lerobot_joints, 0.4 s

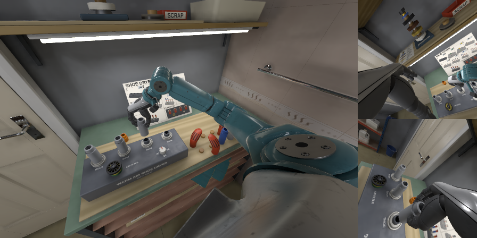R joints 60 44 -40 111 64 -84 14, 506 -191 217, 0 0 -100, 82 58 0, 31, tips 15 22 124, 21 69 125, 3 68 125. L joints 151 -15 -78 37 -85 108 -125, 402 -79 616, 0 0 -100, -100 0 0, 96, tips 15 12 123, 21 -106 124, 4 -106 125. Torso joints 347. Base. Camera 118 -57 563, 57 -51 -64, -67 -74 0
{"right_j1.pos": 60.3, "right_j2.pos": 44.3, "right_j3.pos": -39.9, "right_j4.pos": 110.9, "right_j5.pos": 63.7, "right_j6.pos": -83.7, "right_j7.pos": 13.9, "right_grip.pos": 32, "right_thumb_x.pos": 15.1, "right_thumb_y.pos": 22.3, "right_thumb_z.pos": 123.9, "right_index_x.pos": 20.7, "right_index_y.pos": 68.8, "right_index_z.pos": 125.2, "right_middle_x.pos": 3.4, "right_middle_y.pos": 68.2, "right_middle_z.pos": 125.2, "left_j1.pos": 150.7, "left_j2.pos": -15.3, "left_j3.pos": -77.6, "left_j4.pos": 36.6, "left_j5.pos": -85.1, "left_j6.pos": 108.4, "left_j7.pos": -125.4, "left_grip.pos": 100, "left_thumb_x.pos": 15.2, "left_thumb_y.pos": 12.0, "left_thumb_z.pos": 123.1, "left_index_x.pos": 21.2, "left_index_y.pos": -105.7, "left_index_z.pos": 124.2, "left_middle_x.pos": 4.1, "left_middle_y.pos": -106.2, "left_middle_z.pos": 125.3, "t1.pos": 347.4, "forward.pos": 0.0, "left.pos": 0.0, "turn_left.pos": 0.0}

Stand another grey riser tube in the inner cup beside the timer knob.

{"right_j1.pos": 59.0, "right_j2.pos": 44.6, "right_j3.pos": -39.9, "right_j4.pos": 111.1, "right_j5.pos": 62.9, "right_j6.pos": -82.2, "right_j7.pos": 13.7, "right_grip.pos": 17, "right_thumb_x.pos": 16.1, "right_thumb_y.pos": 38.3, "right_thumb_z.pos": 120.9, "right_index_x.pos": 20.7, "right_index_y.pos": 57.8, "right_index_z.pos": 123.1, "right_middle_x.pos": 4.4, "right_middle_y.pos": 62.2, "right_middle_z.pos": 124.2, "left_j1.pos": 150.7, "left_j2.pos": -15.3, "left_j3.pos": -77.6, "left_j4.pos": 36.5, "left_j5.pos": -85.1, "left_j6.pos": 108.4, "left_j7.pos": -125.4, "left_grip.pos": 100, "left_thumb_x.pos": 15.2, "left_thumb_y.pos": 12.0, "left_thumb_z.pos": 123.1, "left_index_x.pos": 21.2, "left_index_y.pos": -105.7, "left_index_z.pos": 124.2, "left_middle_x.pos": 4.1, "left_middle_y.pos": -106.2, "left_middle_z.pos": 125.3, "t1.pos": 347.4, "forward.pos": 0.0, "left.pos": 0.0, "turn_left.pos": 0.0}
